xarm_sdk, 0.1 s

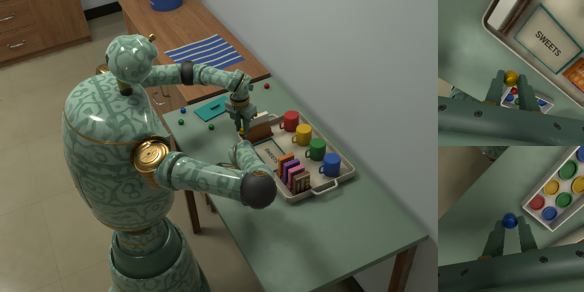R 344 -236 865, 0 2 -100, 47 88 2, 23. L 461 12 936, 0 1 -100, 42 -91 -1, 23. Base. Camera -92 -1236 2110, 25 69 -67, 90 -42 -10
right.set_servo_cartesian([343.8, -235.9, 865.3, 178.8, -0.4, 151.9])
right.set_gripper_position(176)
left.set_servo_cartesian([461.0, 11.6, 935.8, -179.6, -0.2, 25.1])
left.set_gripper_position(177)
base.move(0.0, 0.0, 0.0)

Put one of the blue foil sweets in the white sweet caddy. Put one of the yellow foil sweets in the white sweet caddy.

right.set_servo_cartesian([348.4, -285.3, 859.9, 179.8, 0.0, 152.2])
right.set_gripper_position(160)
left.set_servo_cartesian([428.9, -38.8, 919.3, -180.1, -0.2, 18.1])
left.set_gripper_position(160)
